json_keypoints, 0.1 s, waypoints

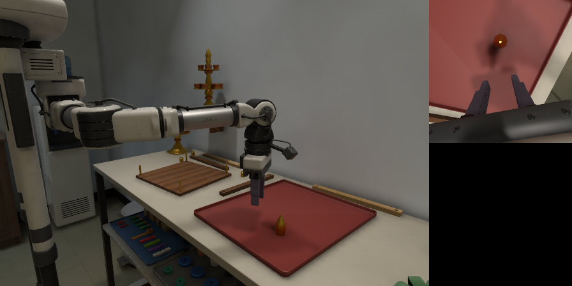R 569 -518 88, 1 -1 -100, -89 -45 0, 40. Base. Camera 58 -953 387, 63 75 -22, 77 -64 -1
{"arm": {"points": [568.0, -517.1, 207.8, 595.4, -504.8, 87.8, 542.1, -531.7, 87.8]}, "base": [0.0, 0.0, 0.000]}

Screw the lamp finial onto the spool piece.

{"arm": {"points": [563.9, -542.9, 195.8, 590.8, -530.1, 75.8, 536.8, -555.6, 75.8]}, "base": [0.0, 0.3, 0.000]}
